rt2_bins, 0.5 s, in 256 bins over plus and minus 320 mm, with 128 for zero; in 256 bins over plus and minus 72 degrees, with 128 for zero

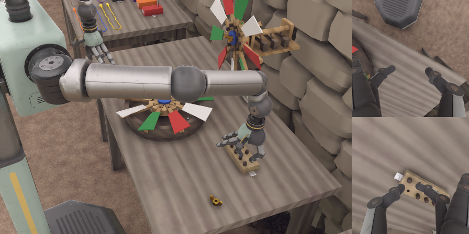R 616 -440 73, -3 6 -100, -43 90 7, 22, tips 0 -21 145, 23 102 129, 0 19 146, -23 103 129. L 362 321 142, 1 -6 -100, -24 97 -6, 65, tips 0 42 145, 23 -103 129, 0 -41 146, -23 -102 129. Base. Camera -103 -1148 1049, 40 66 -63, 86 -51 1

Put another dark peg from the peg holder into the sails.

0 128 128 117 128 128 128 228 128 129 128 128 128 128 128 126 128 128 128 128 128 128 128 128 128 128 122 128 128 128 128 128 128 128 128 128 128 128 128 128 128 128
